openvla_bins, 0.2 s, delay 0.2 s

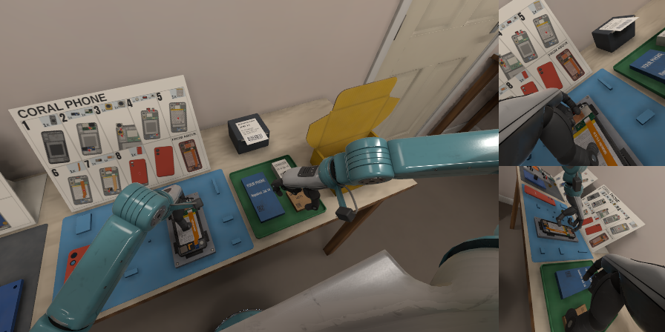R 111 88 551, 2 64 76, -85 -39 35, 40, tips 15 9 116, 15 85 117, 6 44 74. L -170 132 596, 21 67 71, 35 62 -70, 40, tips 15 -9 116, 15 -85 116, 6 -44 74. Base. Head -23 52. Camera 587, 0 -62 -78

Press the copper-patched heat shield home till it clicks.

128 128 128 128 128 128 107 128 128 128 128 128 128 128 128 128 129 133 133 128 127 129 106 128 128 128 128 128 128 128 128 128 128 128 128 128 128
